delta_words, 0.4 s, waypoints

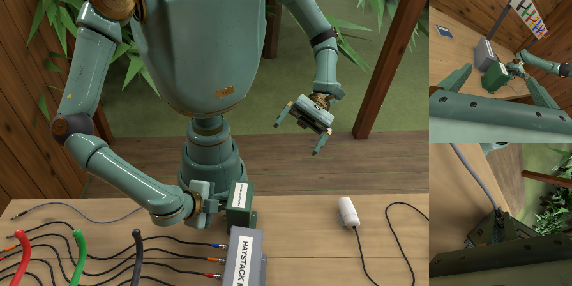R -9 644 458, 57 67 48, 15 -66 74, 14. L 193 500 557, -57 12 -81, -78 -41 48, 110. Base. Camera 694, -3 68 74, 100 5 0

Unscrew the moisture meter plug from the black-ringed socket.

R left 1 down 2 away 4 tipnear 39 ccw 1 tipleft 7 close 14 L right 1 down 1 near 1 tipaway 0 B500500500
